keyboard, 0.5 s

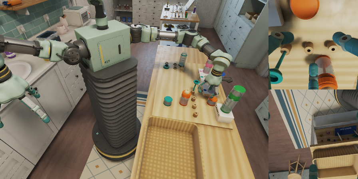R -368 387 304, 0 100 0, 79 0 61, 142, tips 0 -82 147, 71 41 147, -71 41 147. L 484 656 679, 0 100 0, 25 0 -97, 72, tips 0 44 146, 38 -22 147, -38 -21 147. Base. Camera 780, 0 68 73, 100 0 0

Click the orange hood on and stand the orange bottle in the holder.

L> d52 f29 q37
